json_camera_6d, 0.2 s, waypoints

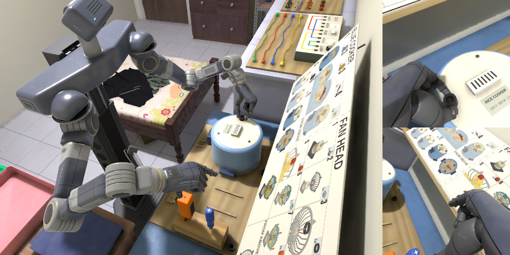R 16 162 754, 42 54 73, 84 -53 -9, 72, tips 15 -12 123, 16 106 124, 6 43 76, -10 40 66, -22 39 60. L 226 -49 1161, -16 89 42, -81 -36 46, 10, tips 17 -29 124, 16 -64 125, 6 -45 63, -10 -43 56, -22 -42 50. Base. Camera 1003, -10 -70 -71
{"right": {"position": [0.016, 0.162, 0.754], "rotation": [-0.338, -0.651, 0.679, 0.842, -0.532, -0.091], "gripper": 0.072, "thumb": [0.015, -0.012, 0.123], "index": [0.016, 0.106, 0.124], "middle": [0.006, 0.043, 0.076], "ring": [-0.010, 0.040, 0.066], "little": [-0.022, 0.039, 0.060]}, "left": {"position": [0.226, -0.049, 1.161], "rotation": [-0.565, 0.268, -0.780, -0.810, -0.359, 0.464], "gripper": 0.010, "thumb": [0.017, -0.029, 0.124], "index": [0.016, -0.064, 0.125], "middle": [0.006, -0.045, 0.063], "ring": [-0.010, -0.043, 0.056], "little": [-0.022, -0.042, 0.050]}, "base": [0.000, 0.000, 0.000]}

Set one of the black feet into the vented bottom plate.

{"right": {"position": [0.017, 0.163, 0.754], "rotation": [-0.338, -0.652, 0.679, 0.842, -0.532, -0.091], "gripper": 0.064, "thumb": [0.015, -0.003, 0.124], "index": [0.015, 0.102, 0.125], "middle": [0.006, 0.043, 0.074], "ring": [-0.010, 0.040, 0.066], "little": [-0.021, 0.039, 0.060]}, "left": {"position": [0.226, -0.049, 1.161], "rotation": [-0.565, 0.268, -0.780, -0.810, -0.359, 0.464], "gripper": 0.000, "thumb": [0.017, -0.037, 0.122], "index": [0.016, -0.056, 0.123], "middle": [0.006, -0.045, 0.063], "ring": [-0.011, -0.043, 0.056], "little": [-0.022, -0.042, 0.050]}, "base": [0.000, 0.000, 0.000]}
